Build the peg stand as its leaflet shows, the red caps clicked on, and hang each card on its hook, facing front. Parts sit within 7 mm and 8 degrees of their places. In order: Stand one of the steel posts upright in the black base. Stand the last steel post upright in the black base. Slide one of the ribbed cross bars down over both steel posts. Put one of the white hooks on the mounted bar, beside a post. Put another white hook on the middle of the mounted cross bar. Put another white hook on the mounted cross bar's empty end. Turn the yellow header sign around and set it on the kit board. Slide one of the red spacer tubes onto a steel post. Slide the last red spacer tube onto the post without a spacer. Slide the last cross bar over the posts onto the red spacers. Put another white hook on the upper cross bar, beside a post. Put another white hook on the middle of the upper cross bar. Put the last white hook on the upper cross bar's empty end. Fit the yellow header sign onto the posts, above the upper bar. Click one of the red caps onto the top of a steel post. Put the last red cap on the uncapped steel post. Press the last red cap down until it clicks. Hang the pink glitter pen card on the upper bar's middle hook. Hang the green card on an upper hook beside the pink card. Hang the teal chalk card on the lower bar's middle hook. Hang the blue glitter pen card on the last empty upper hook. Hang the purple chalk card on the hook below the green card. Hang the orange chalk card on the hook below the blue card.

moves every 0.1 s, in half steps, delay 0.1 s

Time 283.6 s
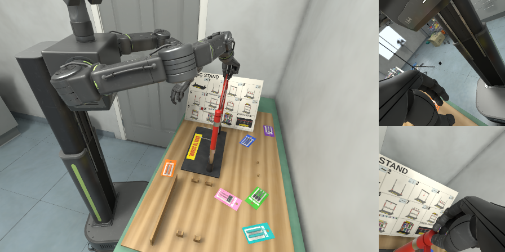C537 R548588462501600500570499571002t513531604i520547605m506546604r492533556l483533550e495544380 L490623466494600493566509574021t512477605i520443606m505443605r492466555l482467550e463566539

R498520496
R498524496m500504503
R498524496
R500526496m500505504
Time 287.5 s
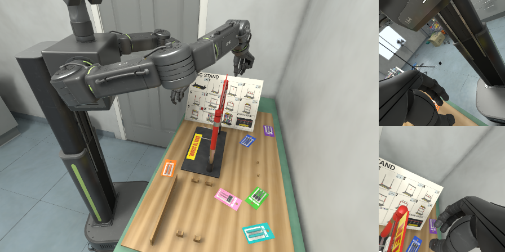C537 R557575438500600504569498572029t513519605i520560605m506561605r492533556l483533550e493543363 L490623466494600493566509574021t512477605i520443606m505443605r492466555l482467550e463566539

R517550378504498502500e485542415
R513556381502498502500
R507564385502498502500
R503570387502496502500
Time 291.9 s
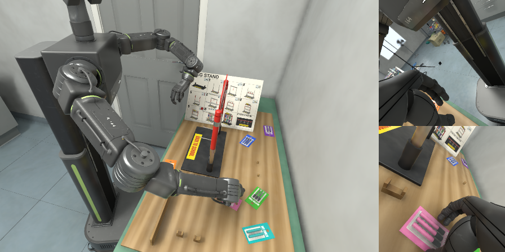C537 R548670359500600501558499582048t513509605i520571605m505570605r492533555l482533550e471591328 L490623466494600493566509574021t512477605i520443606m505443605r492466555l482467550e463566539

Rt500503500i500497500m500497500
Rt500505500i500495500m500495500
Rm500495500
Rt500504500i500495500m500495500
Rt500504500i500495500m500495500
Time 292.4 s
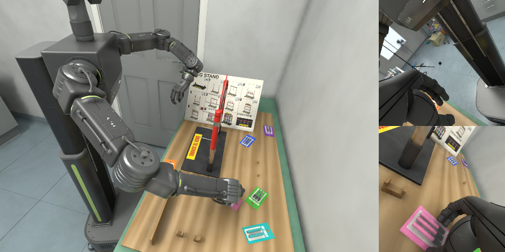C537 R548670359501600501558499582041t513513605i520566605m505566605r492533556l482533550e471591328 L490623466494600493566509574021t512477605i520443606m505443605r492466555l482467550e463566539

Rt500504500i500495500m500495500
Rt500499500i500495500m500497500
Rt500505499i500498499m500498499r500500499
Rt501516497i499494499m500494498r500500498l500500498
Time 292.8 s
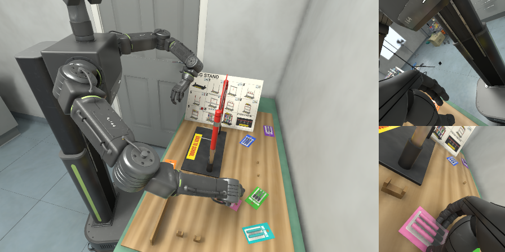C537 R548670359501600501558499582035t513513605i520562606m505562606r492533556l482533550e471591328 L490623466494600493566509574021t512477605i520443606m505443605r492466555l482467550e463566539

Rt502526493i499490497m500490496r500500497
Rt502526492i499488497m500489496
Rt502525493i499486497m499487496r500500497l501500498
hold
Rr500500498l501500498
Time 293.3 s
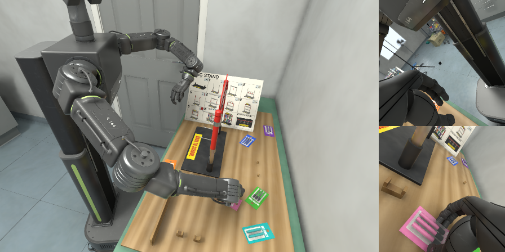C537 R548670359501600501558499582032t513517604i520561605m505561605r492533552l483533547e471591328 L490623466494600493566509574021t512477605i520443606m505443605r492466555l482467550e463566539

Rr500500498l500500498
hold
Rt502526492r500500498l500500498
R498490502
R498474502
R494458502498498494500
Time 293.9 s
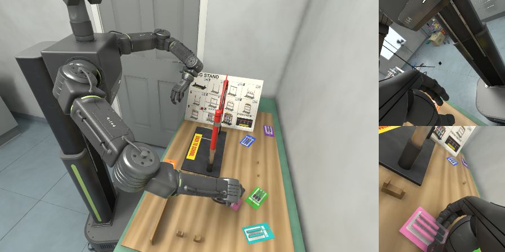C537 R548670359501600501558499582032t512517604i520561605m505561605r492533549l482533544e471591328 L490623466494600493566509574021t512477605i520443606m505443605r492466555l482467550e463566539

R486446505497496484500r500501499l500501499
R471444510494492472500
R457444519493492462500
R446448526493490458500
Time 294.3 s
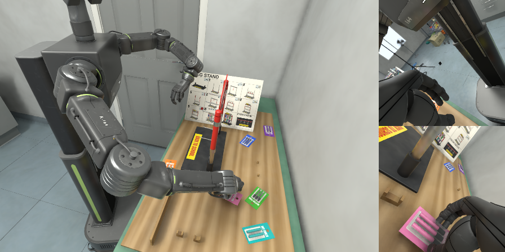C537 R545660360514599497555495584031t512517604i520561605m505561605r492534548l482534543e465584319 L490623466494600493566509574021t512477605i520443606m505443605r492466555l482467550e463566539

R438452533493490456500t503525493i498487497r499501499l500501499
R434458535495490458500
R433464541497492462500
R435468543497492464500
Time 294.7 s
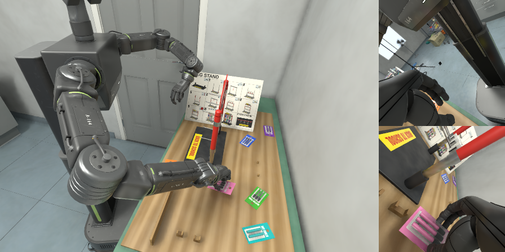C537 R537653364536593494549487586032t513517604i520561605m505561605r491535547l482535543e457579313 L490623466494600493566509574021t512477605i520443606m505443605r492466555l482467550e463566539

R433470547495492462500r500501500
R431470547493492458500
R430468550491494455500
R430468552488496453500
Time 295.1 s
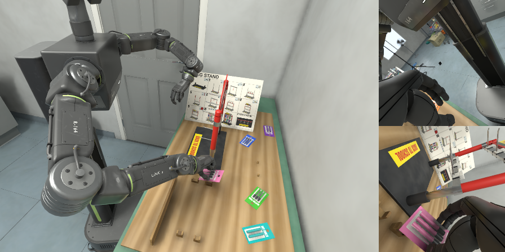C537 R524647374558581494539479589032t513517604i519561605m505561605r492535547l482535542e442585308 L490623466494600493566509574021t512477605i520443606m505443605r492466555l482467550e463566539

R432468555488498453500
R434468561488500453500
R437466565486500453500e453562518
R437466571485502455500e462568525
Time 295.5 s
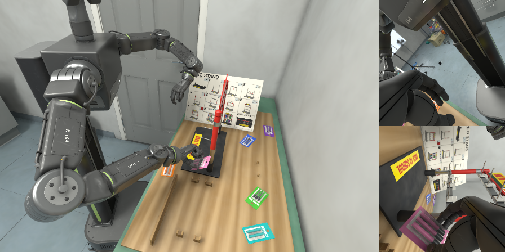C537 R515642382576564491532475591032t513517604i519561605m505561605r492535547l482535542e434592308 L490623466494600493566509574021t512477605i520443606m505443605r492466555l482467550e463566539

R442464577483502455500
R446462582483502455500t501525492r500501500
R453456590481504457500
R461452597477504460500
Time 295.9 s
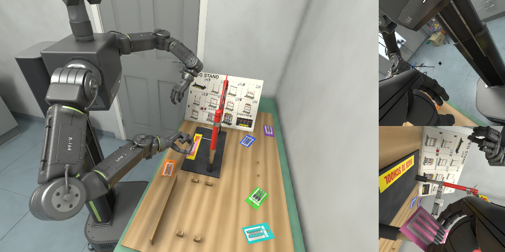C537 R505634397591538484526477594031t513517604i519561605m505561605r492536547l482535542e427608316 L490623466494600493566509574021t512477605i520443606m505443605r492466555l482467550e463566539

R472448604475504462500
R482444610473504464500
R497440613473502466500
R511436614471502468500e555572618
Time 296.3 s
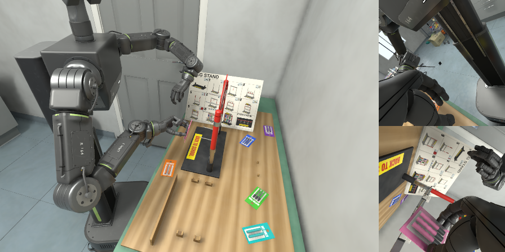C537 R502624415596515477525486596031t513517604i519561605m505561605r492536547l482535542e428625333 L490623466494600493566509574021t512477605i520443606m505443605r492466555l482467550e463566539

R528436608474500472500e573552615
R544440597476500478500
R556452574481500483500
R562466547485500487500
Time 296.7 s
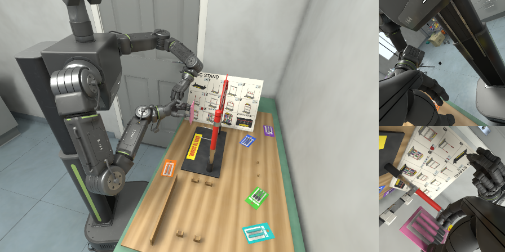C537 R507614431597498475525496597031t513517604i519561605m505561605r492536547l482535542e437632348 L490623466494600493566509574021t512477605i520443606m505443605r492466555l482467550e463566539

R556484522
R544496503
R528500494
hold
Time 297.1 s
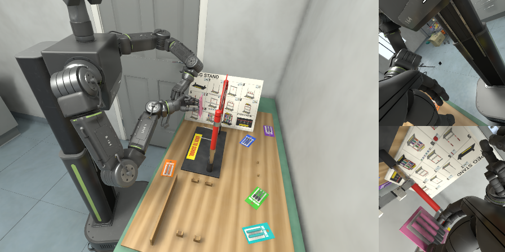C537 R516611435597493475525500597031t513517604i519561605m505561605r492536547l482535542e446632356 L490623466494600493566509574021t512477605i520443606m505443605r492466555l482467550e463566539

hold
Rt500525493m500488496
R498500498
hold
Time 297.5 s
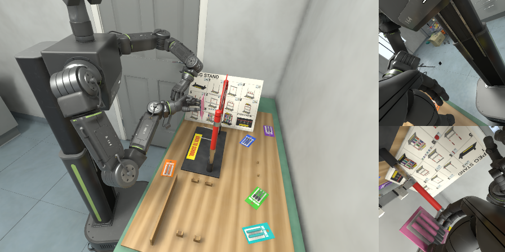C537 R517612435597493475525500597031t512517604i519561605m505561605r492536547l482535542e447632355 L490623466494600493566509574021t512477605i520443606m505443605r492466555l482467550e463566539

hold
hold
R498500496
R498502496t503526492
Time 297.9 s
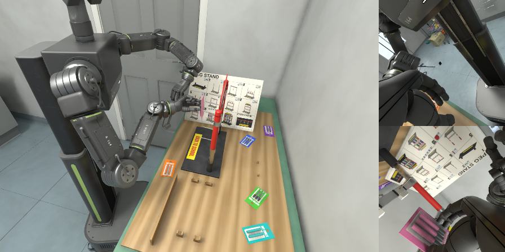C537 R517612435597493475525500597031t511516604i519561605m505561605r492536547l482535542e447632355 L490623466494600493566509574021t512477605i520443606m505443605r492466555l482467550e463566539

hold
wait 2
R498498498
R502498498t504526493
R504498496504498500500
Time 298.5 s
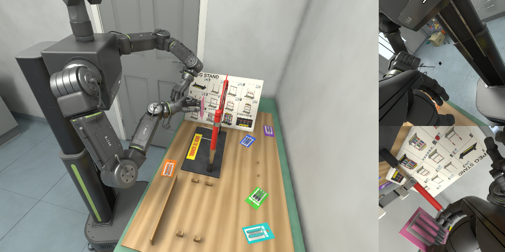C537 R517612434597493475525500597031t511516604i519561605m505561605r492536547l482535542e447632355 L490623466494600493566509574021t512477605i520443606m505443605r492466555l482467550e463566539

R508498495506498502500
R508498495
R510498495
R510500495502500500500
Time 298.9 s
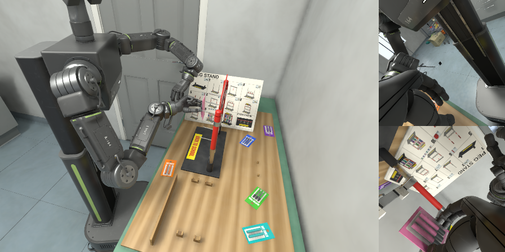C537 R519612434597494476524498597031t512516604i519561605m505561605r492536547l482535542e447631354 L490623466494600493566509574021t512477605i520443606m505443605r492466555l482467550e463566539

R512500495
R512502497
R512502497
R510502495
